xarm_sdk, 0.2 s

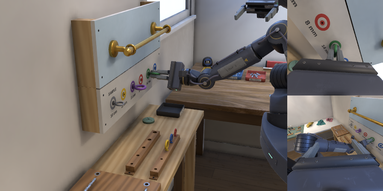R 223 -210 458, 53 77 -35, 82 -58 -2, 110. L 599 -217 230, 96 -28 0, -14 -49 86, 7. Camera 519 1079 638, 9 -93 -36, -100 -9 -3
right.set_servo_cartesian([222.6, -210.3, 458.2, -176.5, -69.7, 51.5])
right.set_gripper_position(850)
left.set_servo_cartesian([598.7, -217.4, 229.7, 90.2, -30.9, 73.9])
left.set_gripper_position(57)

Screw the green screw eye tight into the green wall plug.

right.set_servo_cartesian([222.6, -210.5, 458.2, -176.7, -69.7, 51.7])
left.set_servo_cartesian([598.1, -217.5, 230.0, 90.0, -55.1, 73.9])
left.set_gripper_position(366)
